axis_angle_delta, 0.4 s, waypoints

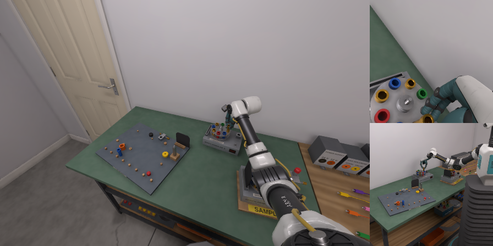R 565 -511 1004, 0 3 -100, 95 -32 -1, 14, tips 15 30 124, 24 59 125, 6 60 125, -10 43 56, -22 42 51. Base. Head -22 38. Camera 76 -38 1524, 72 -29 -62, -38 -93 0

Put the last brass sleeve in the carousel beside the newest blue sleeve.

position: -0.1 0.0 -2.0; gripper: 0.1; thumb: 0.1 1.4 -0.4; index: -0.2 -0.7 -0.2; middle: 0.0 -0.6 -0.3; ring: 0.0 0.0 0.0; little: 0.1 -0.1 0.0
base: 0.0 0.0 0.0
